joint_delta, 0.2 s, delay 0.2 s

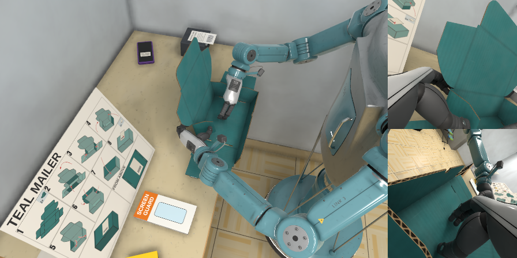R joints 42 24 -38 100 60 -73 -54, 500 -72 799, 27 3 -96, -2 100 3, 50, tips 15 15 124, 21 79 125, 4 79 125. L joints 43 34 -50 83 104 -22 15, 570 54 835, -6 -93 -35, -100 6 0, 65, tips 15 -7 124, 21 -86 125, 4 -86 125. Torso joints 249. Base. Camera 427 672 1630, 15 -60 -79, -97 -25 0

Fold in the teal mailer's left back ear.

R492500502482509513482501t503500500i500501500m500500500 L475460544463548474430499t500500500i500502500m500502500 B500500500
